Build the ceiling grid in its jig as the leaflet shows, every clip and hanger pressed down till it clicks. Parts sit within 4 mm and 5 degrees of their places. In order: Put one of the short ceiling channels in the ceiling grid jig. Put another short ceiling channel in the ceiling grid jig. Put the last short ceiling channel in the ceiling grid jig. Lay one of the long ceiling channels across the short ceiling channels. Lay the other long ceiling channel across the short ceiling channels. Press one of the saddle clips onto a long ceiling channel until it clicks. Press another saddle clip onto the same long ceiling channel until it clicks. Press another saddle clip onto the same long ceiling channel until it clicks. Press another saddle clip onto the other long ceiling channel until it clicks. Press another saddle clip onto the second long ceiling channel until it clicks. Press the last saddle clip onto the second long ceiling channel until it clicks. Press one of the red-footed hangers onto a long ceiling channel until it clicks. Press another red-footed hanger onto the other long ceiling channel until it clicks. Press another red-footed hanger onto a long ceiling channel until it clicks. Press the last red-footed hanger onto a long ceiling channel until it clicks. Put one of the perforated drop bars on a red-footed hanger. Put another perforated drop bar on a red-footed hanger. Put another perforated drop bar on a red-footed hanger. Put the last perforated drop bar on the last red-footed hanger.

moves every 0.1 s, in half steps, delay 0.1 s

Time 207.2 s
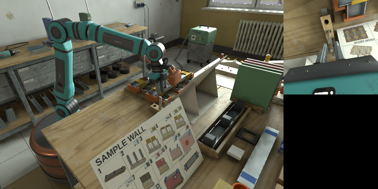C532 R524635459512599489569500572022

R498500498
hold
hold
R498512500
R498528500498502500500
R498542500
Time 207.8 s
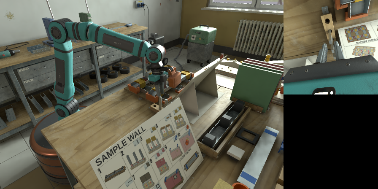C532 R524637459512599488569500572022

R498544500
R498530500
hold
R498504500
R498498500500500498478
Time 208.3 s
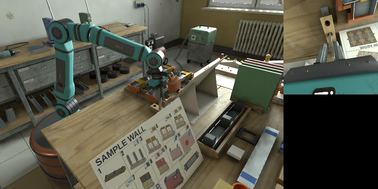C532 R524643459512598487570501572022

R498498500
hold
hold
R498494500
R498480500
R498460500
